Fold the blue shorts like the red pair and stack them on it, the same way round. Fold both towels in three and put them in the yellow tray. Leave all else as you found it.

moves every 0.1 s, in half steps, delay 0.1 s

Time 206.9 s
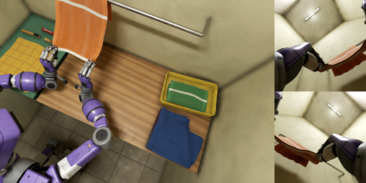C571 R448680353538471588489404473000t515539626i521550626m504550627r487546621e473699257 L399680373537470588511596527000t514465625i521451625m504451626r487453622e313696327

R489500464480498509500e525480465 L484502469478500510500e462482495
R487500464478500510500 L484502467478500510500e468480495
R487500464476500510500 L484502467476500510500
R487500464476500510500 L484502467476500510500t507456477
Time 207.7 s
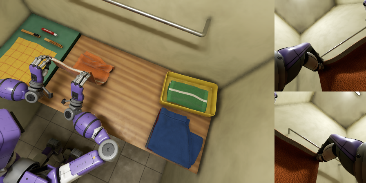C571 R442682337539510592504400509000t516539626i521550626m504549627r487546621e481692243 L393682358539510592496600491000t514464625i521451625m504451626r487453622e299689324

R489500470478500510500 L486500468478500510500e482478494
R489500472480500509500 L487500472480500509500
R489500472480500509500 L490500474480500509500
R490502476482500509500 L492502475482500509500
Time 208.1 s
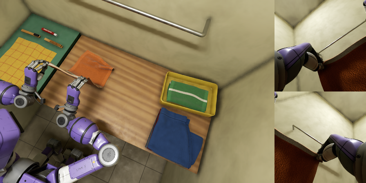C571 R440683330538528589511404525000t516539626i521550626m504549626r487546621e482688239 L390683351538528588489596475000t514464625i521451625m504451626r487453622e296685323

R491500482483500506500 L493498479485500506500
R494500485487500505500 L494498483487500505500
R496502491493500504500 L496500491
hold
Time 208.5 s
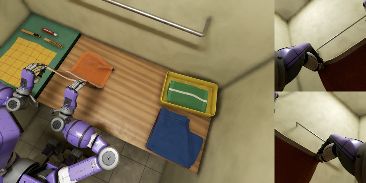C571 R438683326536537585515407534000t516539626i521550626m504549626r487546621e483686238 L389683347537537585485593466000t514464625i521452625m504452626r487453622e295683322

hold
hold
R505488503498500500500 L505490503498500500500
R508476508496500501500 L508478508496500501500
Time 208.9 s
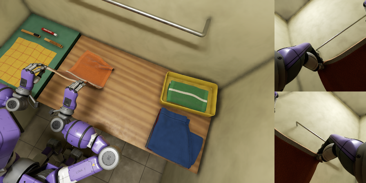C571 R438683327536538585515407535000t516539626i521550626m504549626r487546621e483685238 L389682348536538585485593465000t514464625i521452625m504452626r487453622e296683322

R511468510497500503500e501492496 L509468510495500503500e503474497
R511466512495500503500e498474492 L509466512495500503500e505472495
R511462512494500501500 L511462512494500501500e503476497
R512458514494500501500 L512458514494500501500e507474496
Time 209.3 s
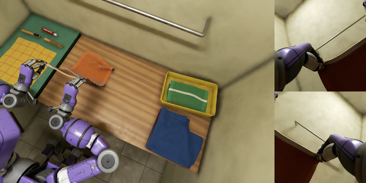C571 R441675329536542584516409538000t516539626i521550626m504549626r487546621e482680236 L391675350536542584484591462000t514464625i521452625m504452626r487453622e297678321

R514456515495500503500 L512456516495500503500e507470494
R514454515495500503500 L514454515495500503500
R514452515493500504500 L514452517493500504500
R514448517493500504500 L512448518492500502500
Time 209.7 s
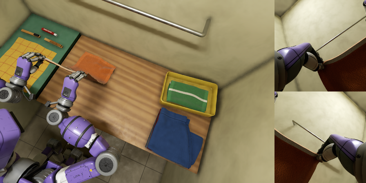C571 R444665333535547581519412543000t516539626i521550626m504549626r487546621e481675236 L394665354534547581481588457000t514464625i521452625m504452626r487453622e299671320

R515448519492500502500e493470498 L512448518492500502500
R514448517492500502500 L514448517493500504500
R514444517493500504500e492484510 L515444519493500504500e520482499
R515446519493500504500e492490516 L515446519493500504500e523488501
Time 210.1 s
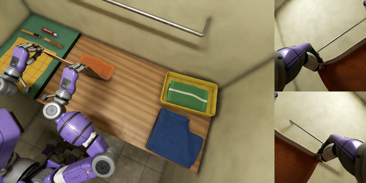C571 R447653337534552578521415548000t516539626i521550626m504549626r487546621e479669237 L397653358533553578479585452000t514464625i521452625m504452626r487453622e303666320

R515448519495500503500e489486515 L513450519494500501500
R512446518495500503500e489490521 L512446518494500501500e524484498
R512446518494500501500e487488522 L512444518495500503500e532490503
R515450519494500501500 L512450518495500503500
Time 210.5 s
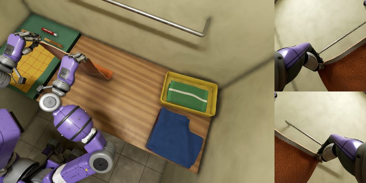C571 R450642341532557575522418553000t516539626i521550626m504549626r487546621e476667241 L400642362532557576477582447000t514464625i521452625m504452626r487453622e309663320

R512450518495500503500e482482521 L512452518494500501500
R512452516497500503500e481490525 L510452516496500501500e530484497
R512456514496500501500e483486523 L510454514496500501500e534492498
R510458514496500501500 L510460516495500503500
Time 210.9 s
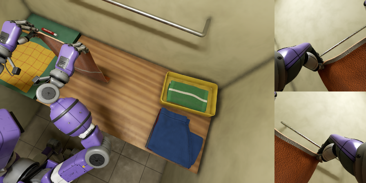C571 R453632345531561573524421556000t516539626i521550626m504549626r487546621e472663246 L403632366531561573476579444000t514464625i521452625m504452626r487453622e316660319

R508458515497500503500e479484522 L510462514
R509462512497500503500e479490526 L507462513496500501500
R507468511496500501500e482490521 L507468511e527488493
R506476509 L506474509498500500500e529500499
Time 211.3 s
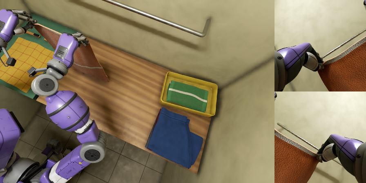C571 R454623347530564571525423559000t516539626i521550626m504548626r487546621e468660251 L404624368530564571475577441000t514464625i521452625m504452626r487453622e322656317

R503486505498500500500 L503486505e518502500
hold
hold
hold
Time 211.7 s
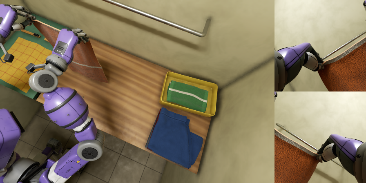C571 R455622348530565570525424559000t516539626i521550626m504548626r487546621e466659252 L405622369530564570475576441000t514464625i521452625m504452626r487453622e324656317

hold
hold
R504500509 L504502509
R508500517 L507502519
